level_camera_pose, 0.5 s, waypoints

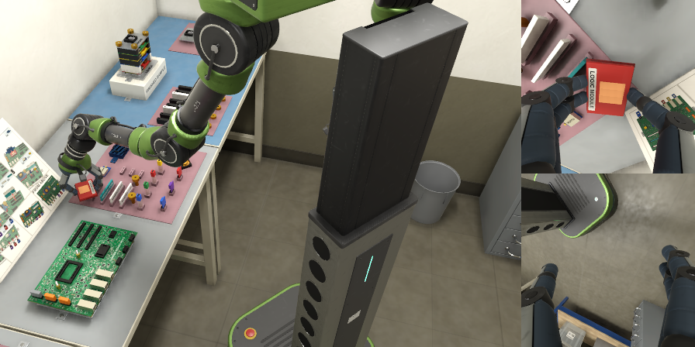R 332 1200 1315, 0 95 -31, -10 31 94, 126, tips 0 -75 146, 12 74 147, -12 74 147. L -521 1086 1040, 1 100 5, -89 4 -45, 45, tips 0 31 144, 12 -32 146, -12 -32 146. Base. Camera 2000, 1 70 72, 100 -2 0
R583800579500595469490531594126t500500500i500500500m500500500 L370771510501600505411504455045t500500500i500500500m500500500 B500500500

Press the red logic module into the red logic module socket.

L371767496489599509500509400030t500465485i500530490m500531490
